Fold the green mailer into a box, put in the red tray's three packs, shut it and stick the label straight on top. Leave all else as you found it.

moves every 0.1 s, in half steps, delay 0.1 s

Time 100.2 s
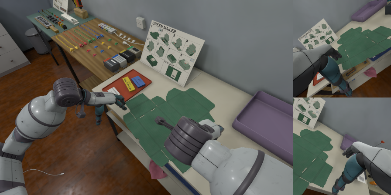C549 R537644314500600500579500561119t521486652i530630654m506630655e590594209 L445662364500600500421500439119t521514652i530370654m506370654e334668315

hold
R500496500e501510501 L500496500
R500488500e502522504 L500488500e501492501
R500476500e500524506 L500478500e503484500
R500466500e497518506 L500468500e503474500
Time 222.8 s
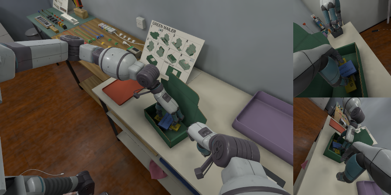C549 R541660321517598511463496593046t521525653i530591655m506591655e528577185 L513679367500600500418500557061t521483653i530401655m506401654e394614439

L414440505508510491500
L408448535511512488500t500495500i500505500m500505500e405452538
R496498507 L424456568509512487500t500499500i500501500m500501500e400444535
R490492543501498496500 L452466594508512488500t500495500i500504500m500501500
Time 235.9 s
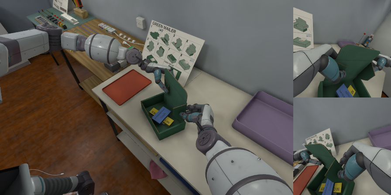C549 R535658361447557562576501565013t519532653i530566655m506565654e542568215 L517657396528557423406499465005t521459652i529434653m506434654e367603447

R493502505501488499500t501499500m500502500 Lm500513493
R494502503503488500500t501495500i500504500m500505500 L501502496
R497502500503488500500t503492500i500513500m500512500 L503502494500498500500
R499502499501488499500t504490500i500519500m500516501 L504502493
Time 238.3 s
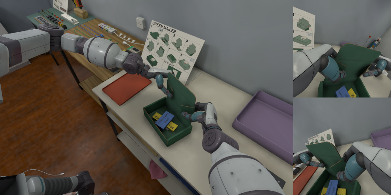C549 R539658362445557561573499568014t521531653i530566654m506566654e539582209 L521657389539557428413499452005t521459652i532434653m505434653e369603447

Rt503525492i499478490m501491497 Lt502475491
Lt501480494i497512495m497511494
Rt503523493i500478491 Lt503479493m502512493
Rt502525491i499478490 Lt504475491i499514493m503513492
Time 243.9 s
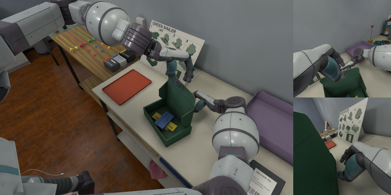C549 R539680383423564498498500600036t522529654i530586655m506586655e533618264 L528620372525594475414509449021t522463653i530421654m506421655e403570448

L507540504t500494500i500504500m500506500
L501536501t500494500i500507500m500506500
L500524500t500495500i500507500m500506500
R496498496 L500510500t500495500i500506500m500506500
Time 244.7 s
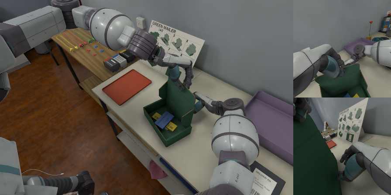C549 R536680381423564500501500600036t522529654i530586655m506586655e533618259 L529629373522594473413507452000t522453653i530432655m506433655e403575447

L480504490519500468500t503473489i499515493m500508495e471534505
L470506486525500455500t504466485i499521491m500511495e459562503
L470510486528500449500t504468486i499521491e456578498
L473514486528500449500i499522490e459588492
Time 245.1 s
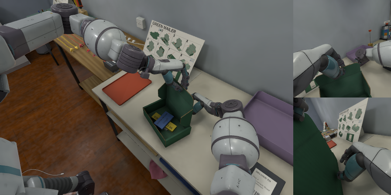C549 R535680380423564501502500600036t521529654i530586655m506586655e533619256 L526629372544589486418534455000t522450652i530432654m505433654e398581448

L474518484526500451500t503470486e460590488
L475524483525502452500e461588483
L477530484522502458500e467580480
L481534485518500465500e474570481
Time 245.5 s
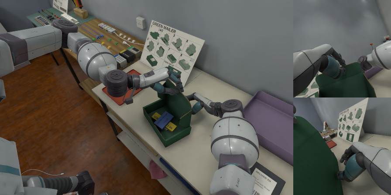C549 R535680380423564501501500600036t521530653i530586655m506586655e533619256 L521631369573569502436568465000t525449652i534431655m505433654e389599446

R500500500t501500500 L487540488516500471500e481562480
L491544489517502472500e484556479
L494546492517502472500e488552478
L495546493514500473500i494521490m502511494e492548476
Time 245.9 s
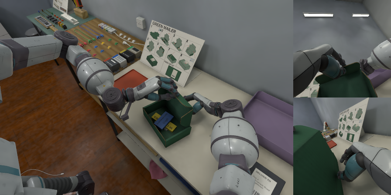C549 R535680380423564501501500600035t521530653i530586655m506586655e533619256 L518636368586549509454585475000t524449652i534432654m505432655e384611442

L498544496514500473500e498544476
Rt502499500 L501544499516500474500e503540479
L503546503515500475500e508536480
Rt501498500 L506542505513500474500
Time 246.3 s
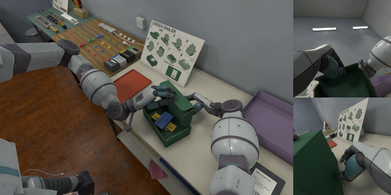C549 R535680380423564501502500600035t522531653i530586655m506586655e533619256 L517642366595529514473595486000t521449652i525432654m506430655e383621437

L507534507509500481500
Rt501498500 L504524504t505469485i504521491m500515493
Rt501498500 L500506503495500509500t503484494i503512496m500508497
L497486503487500523500t501500500i499500500m500501500
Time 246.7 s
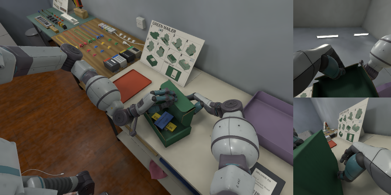C549 R535680380423564501502500600035t522530653i530586655m506586655e533619256 L518645367598516515485599492000t521450652i526432654m505429655e385626434

L499472501482500535500i499499500m501500500e483464525
L500460503479500540500t500500499e490452529
L502454504478500539500t500500499i499499500m500499500e497448530
L503454503479500538500m500499500e505446527
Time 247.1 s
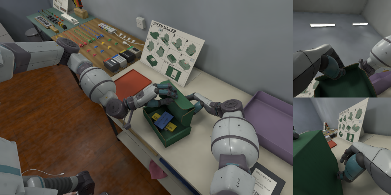C549 R535680380423564501502500600036t522529653i530586655m506586655e533619256 L518639367590541511462590479002t521452653i525430654m506428655e383619438

Rt500499501 L499456499481500532500t499505500i499496499m500495499e509448522
L491456495487500523500t500512500i500490499m500492499
Rt499501500 L496458496492496523500t500514501i502488500m500490500
L509454502497486533500t500514501i502487501m500490500e556450508
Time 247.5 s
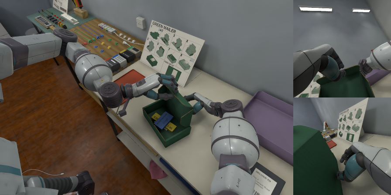C549 R535680380423564501502500600037t522529654i530586655m506586655e533619256 L516631366579561505444577469015t521459652i524424653m506422654e384609443

L523454508500482541500t500511501i503488501m500490500e582436505
L536460511499484545500t500511500i504488501m500489500e588430499
L545470517498486547500t500509500e586430495
L549478521498488547500i502496500e583432489
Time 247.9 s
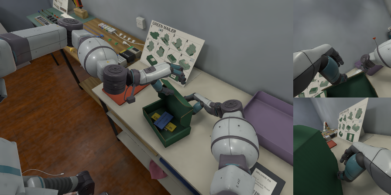C549 R535680380423564501502500600036t522530653i530586655m506586655e533619256 L521623369557581512428557460044t521473653i529409655m506409655e398597444

L549500523496490548500e576446483
L549518523495492547500e568456479
L537522515494494536500e552472482
R500502500 L516512506498496517500
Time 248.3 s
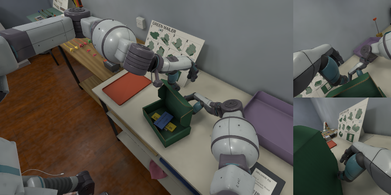C549 R535680380423564501502500600036t522530653i530586655m506586655e533618256 L530624374525596512416528454050t521477653i530407654m506407655e414584441

L501502501
hold
hold
hold
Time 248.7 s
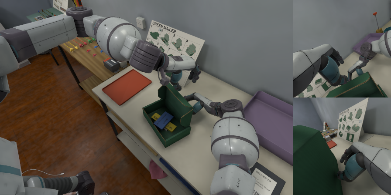C549 R535680380423564501502500600036t522530653i530586655m506586655e533619256 L531625374521597512415524453050t521477653i530407654m506407655e418583440

hold
R500502503 L500502503
hold
hold
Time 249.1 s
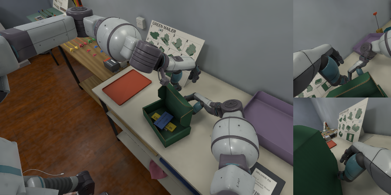C549 R535680381423564501502500600036t522530653i530586655m506586655e533619256 L531625374521597512415524453050t521477653i530407654m506407655e418583440

hold
R500502500 L500500500
L499502499
R494500497 L491510495
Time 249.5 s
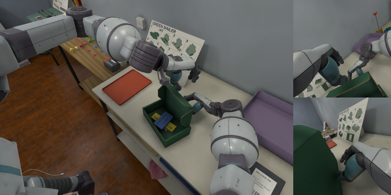C549 R535680381423564501502500600036t522530653i530586655m506586655e533619257 L531625374521597512415524453050t521477653i530407654m506407655e417583440

R488498495 L480518490
R491500495 L464528480499500501500
L448534471e486518503
L442538468499500504500e487518502
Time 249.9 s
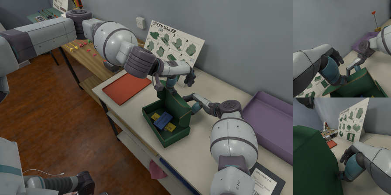C549 R534680380423564501502500600035t521530653i530586655m506586655e533619255 L525630371521597511415524453050t521477653i530406654m506407655e416586440

L444540470497500506500t501500500e487522499
L448546471497500506500e486528498
L451554474497500506500e487532496
L455558475497500506500t501502501e488534495
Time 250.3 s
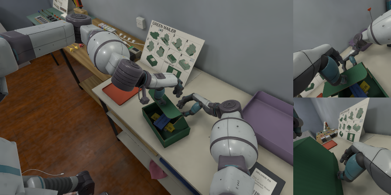C549 R533680380423564501502500600036t521530653i530586655m506586655e533619255 L513639364518598510414520452049t521476653i530406654m506407655e413591441

L461562478t501503501e488536495
L465564479e487538493
L471564484499500501500e487538493
L484540491t501501500
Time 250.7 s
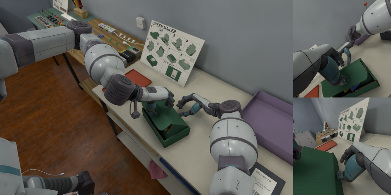C549 R533680380423564501502500600036t521530653i530586655m506586655e533619255 L504652359516598509414518452051t521478654i530407654m506407655e410598439

L494514497
hold
Lt500499500
hold
Lt500499499
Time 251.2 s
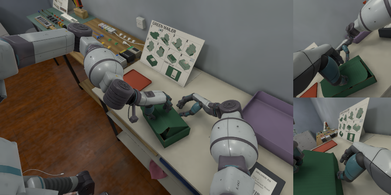C549 R533680380423564501502500600035t521530653i530586655m506586655e533619255 L503656359515599508414517452051t522478653i530407654m506407655e409602439

hold
R499498501
Lt500499500
hold
Lt500498500
hold
R499500499 L501508501503500497500t500498500
R497500497 L500522500507502490500
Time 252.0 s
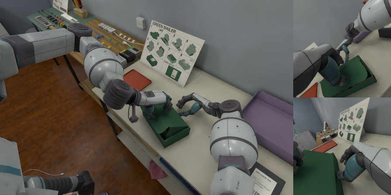C549 R533680380423564501502500600035t521530653i530586655m506586655e533619255 L503655359515599508414517452051t521478653i530407654m506407655e409602439

R496500496500502500500 L506532503507502490500
L514532508
R499502499t502497501 L516532509503500494500t500496501e498510496
L507534507505500488500
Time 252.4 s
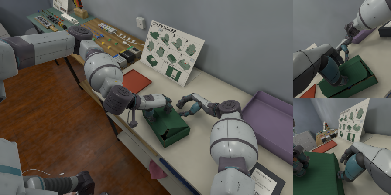C549 R533680379423564502502500600034t519532652i530586655m506586655e533619254 L504660359520597511414523454053t521480653i530406654m506407655e408605438

Rt503496501 L499534501509500481500t500493500
Rt504495501 L491532498513500474500t500492500
L490526496513500477500t500490499
L497514500t501490499
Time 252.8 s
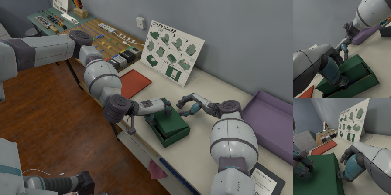C549 R533680380423564502502500600033t520532653i530586655m506586655e533619254 L504667359531594517418535455055t521482654i530406654m506407655e405611436

Rt504494502 Lt501492499
Lt501492499
Rt505493502
Rt505493501 L506502503499500501500e506492503
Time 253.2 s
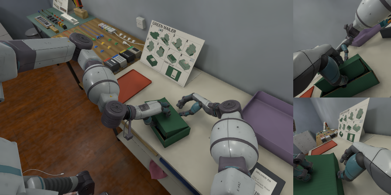C549 R533680380423564502502500600033t520532653i530586655m506586655e533619254 L503668359535592519420540456051t521478654i530406654m506407655e404613436

Rt505492501 L509504505493500510500e507484504
Rt506492501 L504506504491500516500t501495499i500498500m500498500e506484503
Rt506492501 L491504498492500517500
Rt506492501 L487508493490500520500t501497499i500497500m500498500
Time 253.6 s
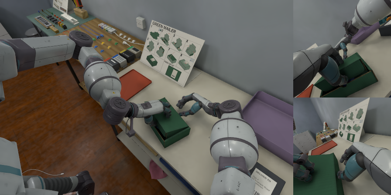C549 R533680380423564502502500600035t521530653i530586655m506586655e533619254 L503669359527595515417531455053t521478653i530406654m506404655e405610436

L493512496487500526500t501498499i500498500m500499500
Rt503496500 L501512501484500529500t501498499i500498500
L504512504484498529500t501498500i500499500e513480504
Rt502497500 L506510505485498525500m500501500e513480504
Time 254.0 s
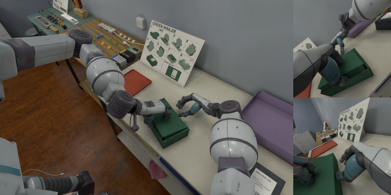C549 R533680380423564502502500600039t523527654i530586655m506586655e533619254 L501671358510599506413511453057t522480653i530403654m506401654e406609437

Rt502498500 L507510504487500523500m499502500
Rt501499500 L504510504488500522500t500497500
L504508504488500519500t500501500
Rt500501500 L503506503491500513500t499503500
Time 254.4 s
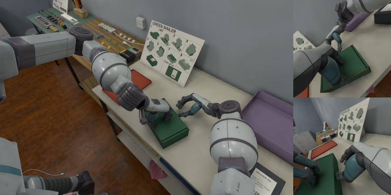C549 R533680380423564502502500600039t524526653i530586655m506586655e533619254 L501673358493600497413493452054t522478653i530403654m505403654e409605437

L500504500m500499500
Rt499502500 L499506499500500503500
Rt499502500
Rt498502500 Lt500501500
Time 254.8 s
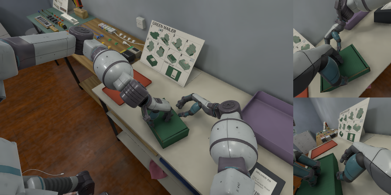C549 R533680379423564502502500600038t523528653i530586655m506586655e533619254 L502672358490599494413488452057t522480653i530403654m505403654e409605437

R513490498 L496494499
R531474493t499501500e511478502 L493474496i501499501e504482504
R540456486 L496464504500508500500t500496500i500503500m501503500
R533446473 L502474518500524497500t500493500i500507500m501507500
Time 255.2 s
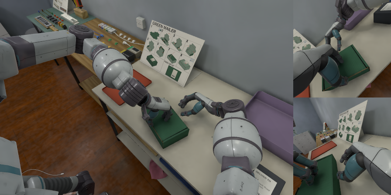C549 R537676379423564502503500600036t522529653i530586655m506586655e534617254 L501669358489599494413488453058t521481653i530402655m505402654e410603438

R523446467 L504488528500536497500t500490500i500510500m500510500
R521440465 L504490531500540497500t500489500i500511500m500511500
R521450457498508493500t500504500i500496500m499496500 L506490535498540496500t500498500i500502500m500501500e456464527
R516472444498522479500t500505500i500495500m499494500e510458392 L506490535497538497500t501487497i500509498m500504499e457464526
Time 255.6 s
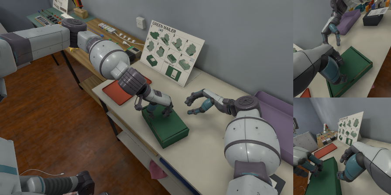C549 R543664371424565503503500600036t522529653i530586655m506586655e537611247 L502666364490600497403490477036t522470653i530414655m506414654e403597443

R510484433499534472500t500505500i500495500e503448364 L504490531497538497500t500501500i500503500m500502500e461466521
R508482429502538469500t500504500i500496500m500496500 L505488529498540496500t500498500m500504500
R508486429500538467500t500506499i500496499m500497499 L506490532498540496500t500495499i500504499
R507488433499536469500t499500500i500499500m500499500 L504490534498538496500t500502501i500499500m500500501
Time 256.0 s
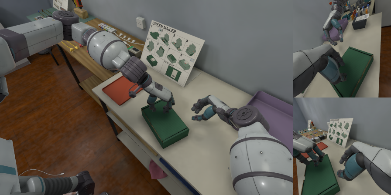C549 R546660357442580519528498596024t522535653i530580655m505580655e538600221 L503663371492600499401492507031t522468653i530417655m506416654e395589447

R506488440499534472500t499501500e483432409 L504492534498534496500t500500501i500501500m500501500
R504490449499528475500e486438430 L504494528498530496500t500492499i500506499m500504499
R504490455499524477500e484458444 L505494524499526499500t500501501i500499501m500501500
R502494456499524477500e477486446 L504496522499526499500t500502500
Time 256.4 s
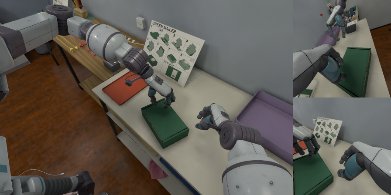C549 R548658346466590529549490587022t521537653i530580655m505579655e534586200 L504662377495600500405496532022t522462652i530421654m506418654e390583450

R507492457499526477500e469510445 L504494522500526497500i500495501
R505494456499526477500e464526448 L504494522500526497500
R505492453499528475500e463524449 L505492524499530499500
R508492447499532472500 L505490527499532499500
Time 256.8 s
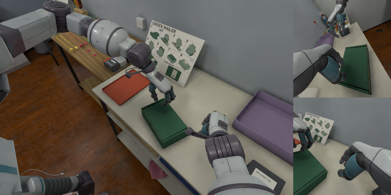C549 R550657336488594533562481576022t521537653i530580655m505579655e528587188 L505660382497600500414498551029t522467653i530417655m506417655e388580451

R509496443497534470500 L504494531500536497500
R510494442499536469500 L504492534500538497500
R510496442499538466500 L505492527500532497500
R510500442499538466500 L502496513
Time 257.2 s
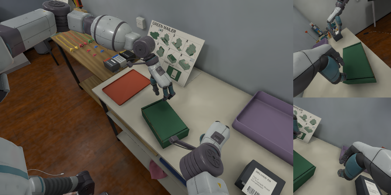C549 R553655323518593532574466558022t521537653i530580655m505579655e521590178 L506658389500600500430500572030t522467653i530417655m506417655e388579451

R514506434500532467500
R521514421503520470500 L500502500
R529522407507506474500
R538534394512492478500
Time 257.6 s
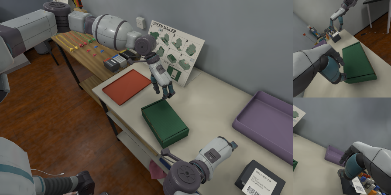C549 R557656308544585528574448543022t521537653i530580655m505579655e515591172 L506658390500600500433500574030t522467653i530417655m506417655e388580451

R541542391512482481500
R541544394511480483500
R540544398511482483500
R540544401512482484500
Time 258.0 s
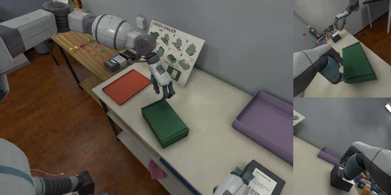C549 R566663285551575541559434546022t521537653i530580655m505579655e505577159 L506658390500600500433500574030t522467653i530417655m506417655e388580451

R536540408511482485500
R520524443508488491500
R505508483
hold
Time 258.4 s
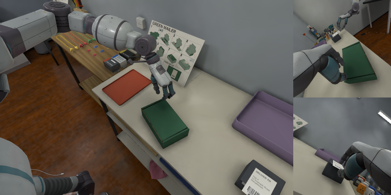C549 R573670270553567552548426547022t521537653i530580655m505579655e503572156 L506658390500600500433500574030t522467653i530417655m506417655e388580451

hold
hold
hold
hold
